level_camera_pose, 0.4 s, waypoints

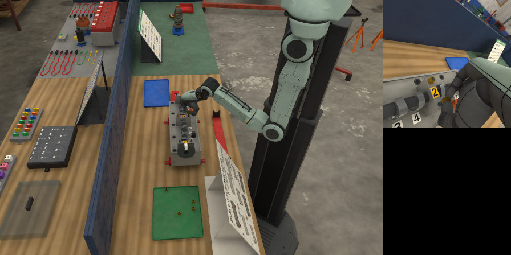R 7 1047 1268, 3 100 5, -67 -2 74, 0, tips 22 42 128, 24 69 130, 8 53 76, -14 51 67. Base. Camera 1247, 1 67 74, 100 -2 0
R502762567503600505433498574000t500500500i500500500m500500500r500500500 B500500500

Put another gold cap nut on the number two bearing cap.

R502765567504600509432497574000t501506498i501493496
